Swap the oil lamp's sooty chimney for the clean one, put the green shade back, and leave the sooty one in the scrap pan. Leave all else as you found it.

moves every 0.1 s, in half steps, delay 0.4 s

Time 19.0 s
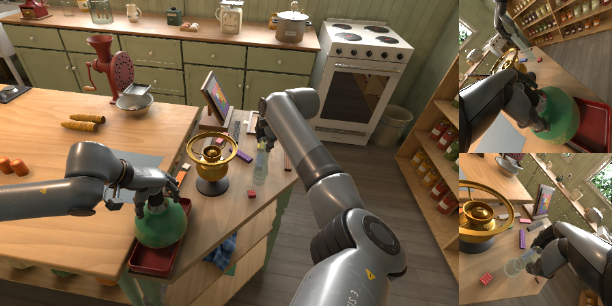C541 R532623405500600500469500595030t516521624i525568625m506568625r486562621e545579293 L460635353500600500422500437078t517501624i528407625m506406625r483406621e354595310

Li500504500m500504500r500505500
Lt500498500i500504500m500505500r500505500
Lt500498500i500504500r500505500
Li500504500m500505500r500505500
Lt500498500i500505500m500505500r500505500
Lt500498500i500505500m500506500r500505500
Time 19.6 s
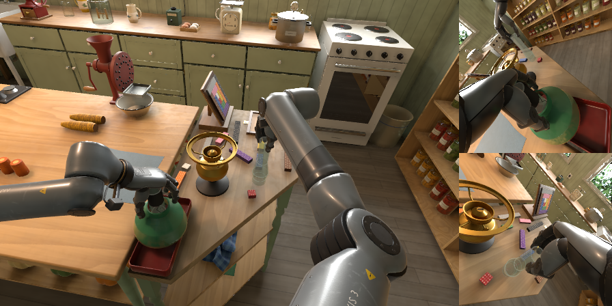C541 R532623405500600500469500595030t517521624i525568625m506568625r486562621e545579293 L460635353500600500423500437071t517498624i527411625m506410625r484412621e354595310

Li500505500m500506500r500505500
Lt500498500i500505500m500506500r500505500
Lt500497499i500499500m500506499r500505500
Lm500506499r500505500
Lt500497500i500504500m500502499r500504500
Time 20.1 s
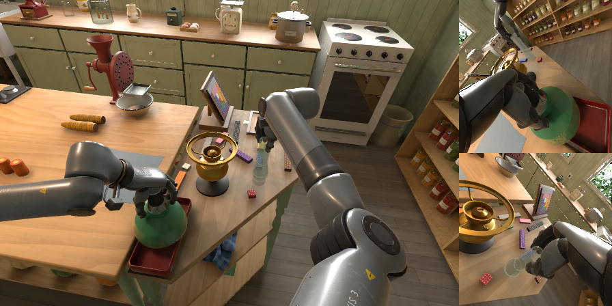C541 R532623405500600500469500595030t517521624i525568625m506568625r486562621e545579293 L460635353500600500423500437060t517495624i527418625m506418625r484420621e354595310

Lt500486500i499511499m500505499
Lt501475498i499516497m500507498
Lt502473497i499514497m500509498
Lt502471496i499517497m500512497r500501500
Lr500504500
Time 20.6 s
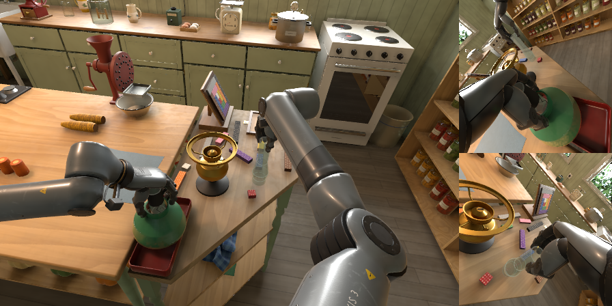C541 R532623405500600500469500595030t517521624i525568625m506568625r486562621e545579293 L460635353500600500423500437055t517494623i527420625m506424625r485427621e354595310

hold
hold
R500486500 L499488498
R500470500 L499476498
R499442498 L500460500
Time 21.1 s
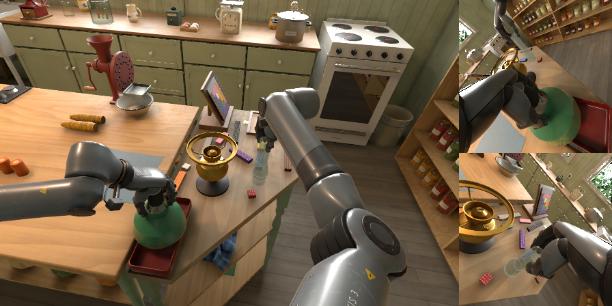C541 R532623405500600500469500595030t517521624i525568625m506568625r486562621e545579293 L460635353500600500423500437051t516491624i526423625m506424625r485431621e354595310

R499418496 L500446500
R499400498 L499428498t504471495
R497392499 L501414497
R490390497 L499408498
R480392496499498498500e492444513 L499408498e503454522
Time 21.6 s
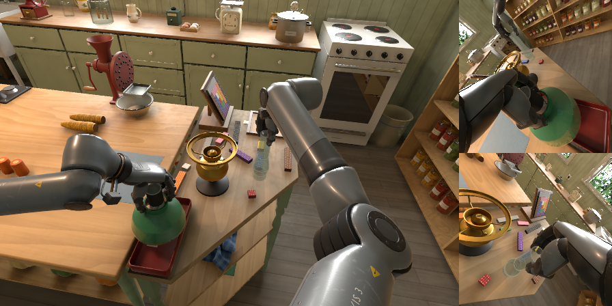C541 R532615405500600500469500595030t517521624i525568625m506568625r486562621e545577293 L459629353500600500423500437051t516492624i526424625m506424625r486432621e354593311

R460400495 L498408501
R440412491 L498408505
R416436489498500501500 L493412517
R403458489 L486416532500496500500
R394480488 L478422552500488500500
